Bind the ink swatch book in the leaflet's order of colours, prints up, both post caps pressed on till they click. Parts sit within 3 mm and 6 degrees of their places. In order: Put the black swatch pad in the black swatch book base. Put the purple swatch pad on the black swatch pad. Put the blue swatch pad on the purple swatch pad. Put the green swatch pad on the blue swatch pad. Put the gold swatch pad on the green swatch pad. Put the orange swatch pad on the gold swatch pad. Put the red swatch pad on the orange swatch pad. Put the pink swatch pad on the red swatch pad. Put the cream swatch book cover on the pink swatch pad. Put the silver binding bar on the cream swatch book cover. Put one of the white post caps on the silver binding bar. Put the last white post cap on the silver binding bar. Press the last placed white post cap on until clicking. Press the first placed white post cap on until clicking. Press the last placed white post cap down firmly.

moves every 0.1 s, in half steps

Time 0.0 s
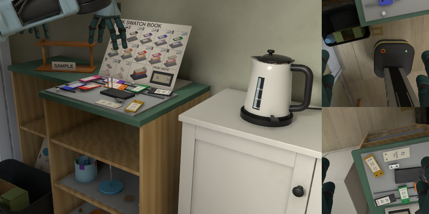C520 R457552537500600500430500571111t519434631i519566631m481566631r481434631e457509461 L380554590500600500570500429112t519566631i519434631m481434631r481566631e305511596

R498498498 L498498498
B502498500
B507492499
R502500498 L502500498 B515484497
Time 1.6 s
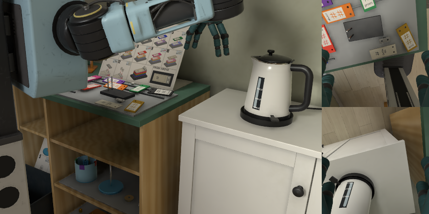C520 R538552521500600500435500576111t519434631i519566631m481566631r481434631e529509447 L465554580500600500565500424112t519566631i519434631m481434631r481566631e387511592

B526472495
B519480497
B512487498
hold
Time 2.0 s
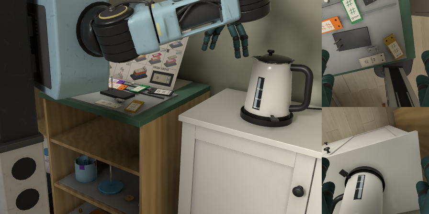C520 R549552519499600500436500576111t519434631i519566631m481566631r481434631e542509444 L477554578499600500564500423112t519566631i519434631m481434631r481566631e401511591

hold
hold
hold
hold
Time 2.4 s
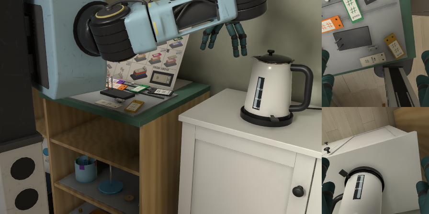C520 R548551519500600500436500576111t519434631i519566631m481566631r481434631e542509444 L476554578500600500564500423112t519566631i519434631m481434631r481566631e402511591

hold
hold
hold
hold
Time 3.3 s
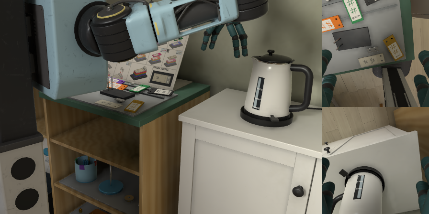C520 R548552519500600500436500576111t519434631i519566631m481566631r481434631e542509444 L477554579500600500569500427104t519560631i519439631m481439631r481561631e402511591

L525500523500432500500t500489500i500511500m500511500r500489500
L534512529502414500500t500489500i500511500m500511500r500489500
L539528533502402500500t500489500i500511500m500511500r500489500
L541554535502396500500t500489500i500511500m500511500r500489500e534504497
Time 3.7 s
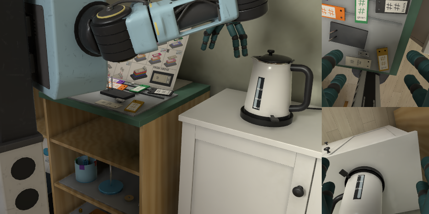C520 R548552519500600500436500576111t519434631i519566631m481566631r481434631e542509444 L482556584499600500594500467076t519545631i519453631m481453631r481547631e407511591

L539576535502396500500t500489500i500511500m500511500r500489500
L539592535502396500500t500489500i500511500m500511500r500489500
L539600535502396498500t500495500i500511500m500511500r500489500
L539602535502394498500t500495500i500505500m500505500r500495500
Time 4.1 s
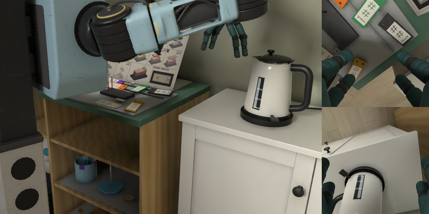C520 R548552519500600500436500576111t519434631i519566631m481566631r481434631e542509444 L489568590499600499598501522053t519534631i519464632m481464632r481536631e414514590

L539602535502396498500t500499500i500501500m500501500r500499500
L537602533502400498500t500491498i500510498m500510498r500490498
L534598529502410498500t500499499i500502499m500502499r500498499
L525580523502430498500t500493499i500512498m500512498r500488498
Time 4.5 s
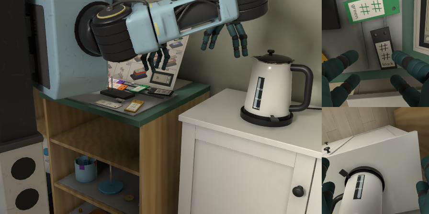C520 R548552519500600500436500576111t519434631i519566631m481566631r481434631e542509444 L496586596499600499566501575041t519528631i519471631m481471631r481529631e421521590

L516558516502452498500t500503501i500498501m500498501r500502501
L507534507502474500500i500497501m500497501r500503501
L502514502502488500500
Li500497500m500497500
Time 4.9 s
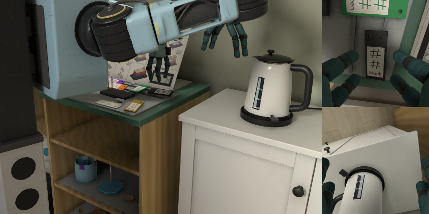C520 R548552519500600500436500576111t519434631i519566631m481566631r481434631e542509444 L499596599499600500543501590042t519530631i519471631m481471631r481529631e425525589

hold
hold
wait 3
L497498496
hold
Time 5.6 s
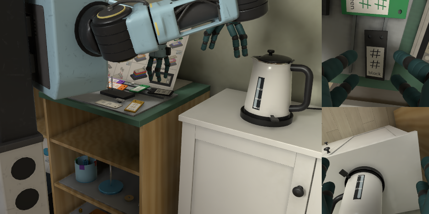C520 R548552519500600500436500576111t519434631i519566631m481566631r481434631e542509444 L499596599499600500542500591044t519530631i519470631m481470631r481530631e425524589

hold
L498498498
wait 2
L493514497518500485500
L491530495533502473500
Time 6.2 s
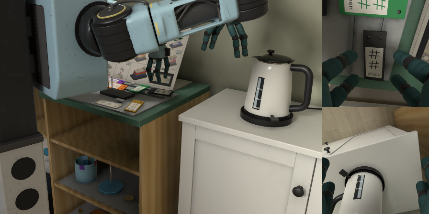C520 R549552519500600500436500576111t519434631i519566631m481566631r481434631e542509444 L499597599504600506542493590044t519530631i519470631m481470631r481530631e424524589

L491546493531502473500e463496511
L493552493e488506504
L497548494e504514499
L500540498
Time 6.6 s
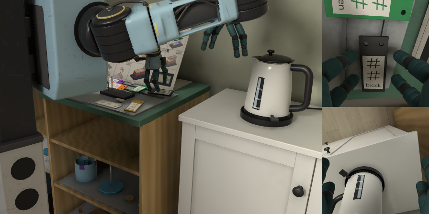C520 R548552519500600500436500576111t519434631i519566631m481566631r481434631e542509444 L498606598513598516542480589044t519530631i519470631m481470631r481530631e419525591

L500530498
L498522498
hold
hold
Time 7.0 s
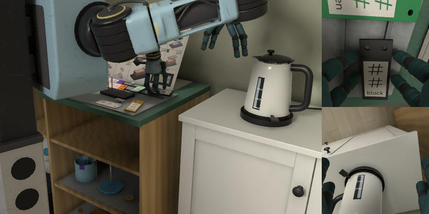C520 R548551519500600500436500576111t519434631i519566631m481566631r481434631e542509444 L498609598513598516542480589044t519530631i519470631m481470631r481530631e420527591

hold
hold
Lt500495500i500505500m500505500r500495500
hold
Lt500495500m500505500r500494500
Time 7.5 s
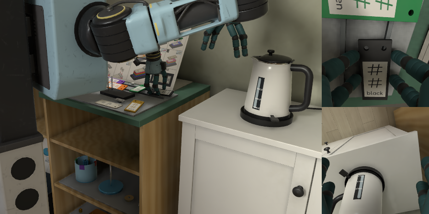C520 R548552519500600500436500576111t519434631i519566631m481566631r481434631e542509444 L498610598512598516542480589037t519526631i519473631m481473631r481526631e420527591

Lt500495500i500505500m500505500r500494500
Lt500499500i500501500m500501500r500498500
Lt500496499i500506499m500506498r500494498
Lt500494498i500509498m500509497r500491497
Lm500509498
Lt500494499i500508498m500508499r500492498
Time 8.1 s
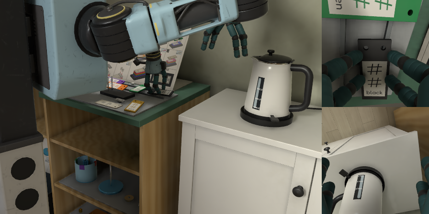C520 R548552519500600500436500576111t519434631i519566631m481566631r481434631e542509444 L498609598513598516542480589030t519522630i519476630m481479630r481521630e420527591

Lt500495499i500507499m500506499r500494499
Li500507498m500508498r500493498
Lt500496499i500508498m500509498r500491498
Lt500495499i500509497m500510497r500490497
hold
L500498500
L500486500
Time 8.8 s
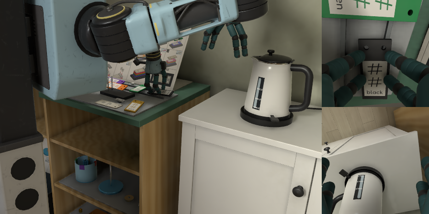C520 R548552519500600500436500576111t519434631i519566631m481566631r481434631e542509444 L498609598513598516542480589023t519519630i519480630m481480630r481519630e420527591

L490462499498502502500
L473432496498504502500
L441414494495508505500
L406412491493512509500
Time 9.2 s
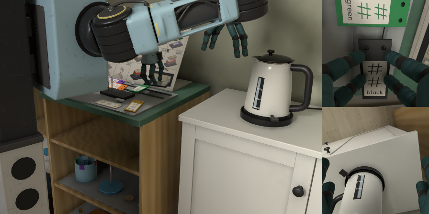C520 R549552519500600500436500576111t519434631i519566631m481566631r481434631e542509444 L492598598512598514545482588023t519519630i519480630m481480630r481519630e414523592

L376428491490516514500
L357452490486518514500
L353476488484520514500
L355490488486520514500
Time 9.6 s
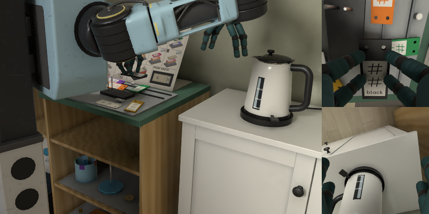C520 R548552519500600500436500576111t519434631i519566631m481566631r481434631e542509444 L471590596507600507554490584023t519519630i519480630m481480630r481519630e392521592

L377498489488518514500
L408498491490512512500
L443500494493508509500
hold
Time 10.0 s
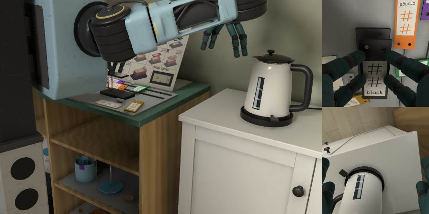C520 R548551519500600500436500576111t519434631i519566631m481566631r481434631e542509444 L453590595501600501561499579023t519519630i519480630m481480630r481519630e377525589

L490500497
hold
hold
L505502493
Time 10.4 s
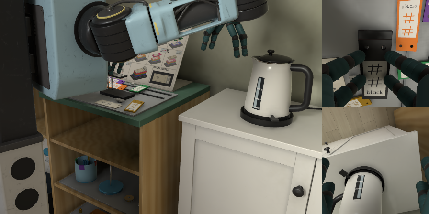C520 R548552519500600500436500576111t519434631i519566631m481566631r481434631e542509444 L453590595500600500561500579023t519519630i519480630m481480630r481519630e377525589

L510504488
L514508486500500498500e519492505
L514508486e513490504
L509508489
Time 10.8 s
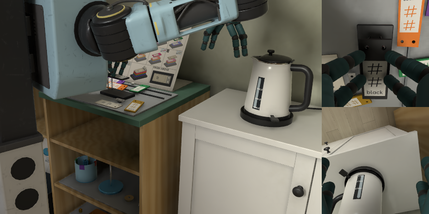C520 R548552519500600500436500576111t519434631i519566631m481566631r481434631e542509444 L455592593501600500561500579023t519519630i519480630m481480630r481519630e379524590

L503506493
L499506496
L500508498
L500508498
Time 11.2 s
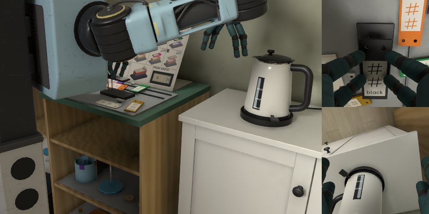C520 R548552519500600500436500576111t519434631i519566631m481566631r481434631e542509444 L455593593501600500561499579023t519519630i519480630m481480630r481519630e380524590

L500512498
L500522498
L498532498
L498540498
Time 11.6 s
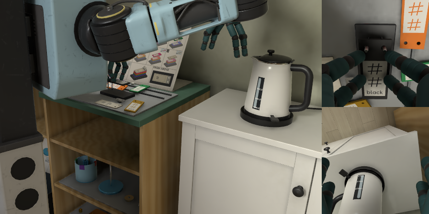C520 R548552519500600500436500576111t519434631i519566631m481566631r481434631e542509444 L455597593501600500561500579023t519519630i519480630m481480630r481519630e380524590

L500544498
L499544496
L500542498
L498532498
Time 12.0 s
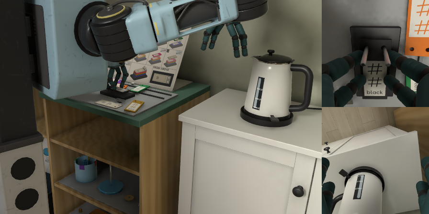C520 R548552519500600500436500576111t519434631i519566631m481566631r481434631e542509444 L455605593501600500561500579023t519519630i519480630m481480630r481519630e382526591

L498520498
hold
L500502498
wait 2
Lt500496499i500507498m500508498r500492498
Lt500503500i500500499m500501500r500500499
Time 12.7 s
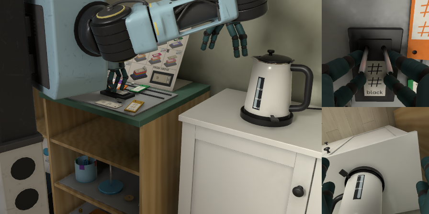C520 R548552519500600500436500576111t519434631i519566631m481566631r481434631e542509444 L455607593501600500561499579023t519519630i519480630m481480630r481519630e382527591

Lt500510501i500492501m500492501r500509501
Lt500512501i500489501m500489501r500512501
Lt500510501m500487501r500511501
Lt500504500m500492500
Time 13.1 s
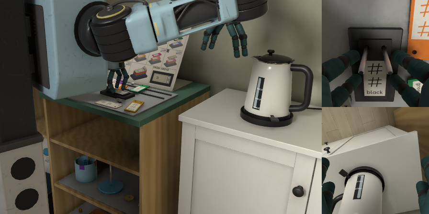C520 R548552519500600500436500576111t519434631i519566631m481566631r481434631e542509444 L455607593501600500561499579043t519530631i519471631m481471631r481529631e383527591

Lm500497500
hold
L498488498
L498470498
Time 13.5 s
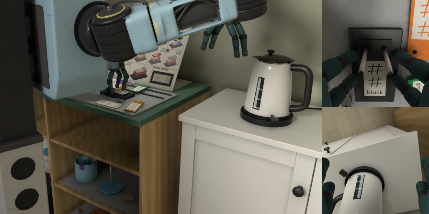C520 R548552519500600500436500576111t519434631i519566631m481566631r481434631e542509444 L455607593501600500561499579046t519531631i519469631m481468631r481531631e382527591

L500444498
L500420498
L500420498500506500500
L498442502500514500500
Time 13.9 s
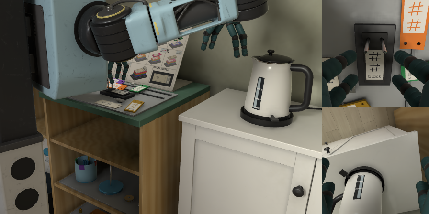C520 R548552519500600500436500576111t519434631i519566631m481566631r481434631e542509444 L455596593502600500562499578046t519531631i519469631m481468631r481531631e379525590

L497468510500530502500
L497486521500550502500e508490501
L498494531500570502500
L497498537500586500500
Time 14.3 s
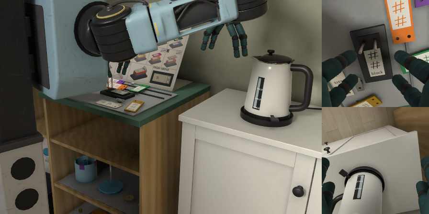C520 R548552519500600500436500576111t519434631i519566631m481566631r481434631e542509444 L455592596501600500581500559046t519531631i519469631m481468631r481531631e379524590

L496498541502596500500
L496500541502600500500
L496498543502600500500
L496498543502600500500
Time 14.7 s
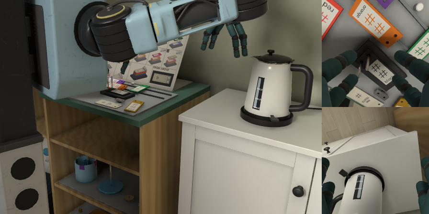C520 R548552519500600500436500576111t519434631i519566631m481566631r481434631e542509444 L455592603501600500599499512046t519531631i519469631m481468631r481531631e380524590

L496498543502600500500
L496498541502600500500e510494503
L496498541502602500500e510492503
L496498541502602500500
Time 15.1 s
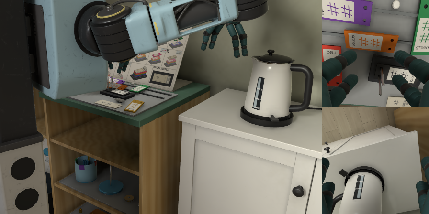C520 R548552519500600500436500576111t519434631i519566631m481566631r481434631e542509444 L454592610500600499588499453046t519531631i519469631m481468631r481531631e381524590

L496498541502602500500
L496500543502600500500
L496498543502600500500
L496498541502600500500
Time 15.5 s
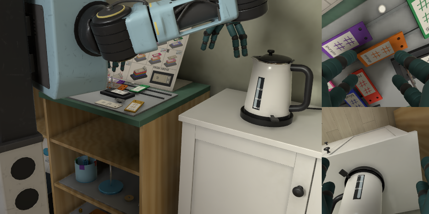C520 R548552519500600500436500576111t519434631i519566631m481566631r481434631e542509444 L453592618500600500545499411046t519531631i519469631m481468631r481531631e383524591

L498500541502602500500
L498504541502602500500e519498503
L496520541502598500500e523498505
L497542539502592500500
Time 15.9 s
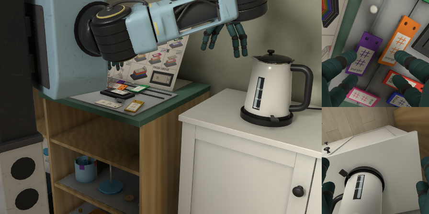C520 R548552519500600500436500576111t519434631i519566631m481566631r481434631e542509444 L453593627500600500478500402046t519531631i519469631m481468631r481531631e386524591

L496554531502576500500
L497552521502556500500
L498536512502534500500
hold
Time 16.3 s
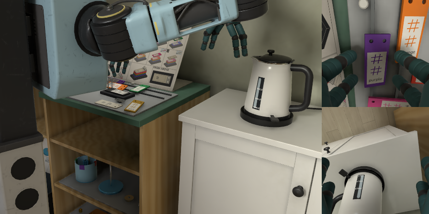C520 R548552519500600500436500576111t519434631i519566631m481566631r481434631e542509444 L452602632500600500443500418046t519531631i519469631m481468631r481532631e389526592

L500504500500506500500
hold
hold
hold
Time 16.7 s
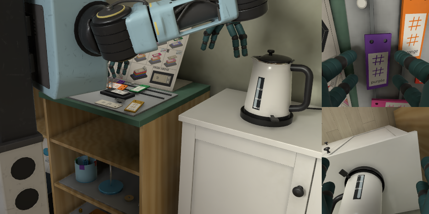C520 R548552519500600500436500576111t519434631i519566631m481566631r481434631e542509444 L452603632500600500441500419046t519531631i519469631m481468631r481532631e390526592

L495502493524498484500t500498500i500502500m500503500r500497500
L492504487544498471500t500495499i500507499m500508499r500492499
L494508485540498472500t500499500i500502500m500502500r500498500
L498512488522500483500t500495499i500507499m500507499r500493499
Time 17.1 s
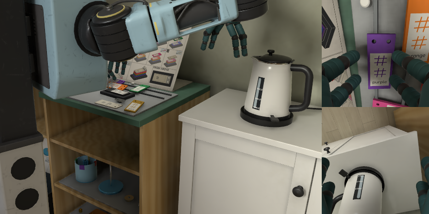C520 R548551519500600500436500576111t519434631i519566631m481566631r481434631e542509444 L452604631513597520443523421039t519528631i519473630m481472631r481527631e379527590

L501522494t500499500i500502500m500502500r500498500
L502528498t500495499i500507499m500508498r500493498
L500526500t500501501i500498501m500498501r500502501
L498520498m500497501r500503501
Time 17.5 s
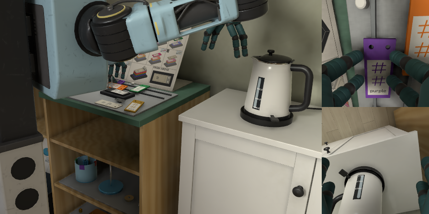C520 R549552519500600500436500576111t519434631i519566631m481566631r481434631e542509444 L452609631514597521444525421034t519526631i519476630m481476630r481524630e379529590

hold
hold
Lr500502500
Lr500502500
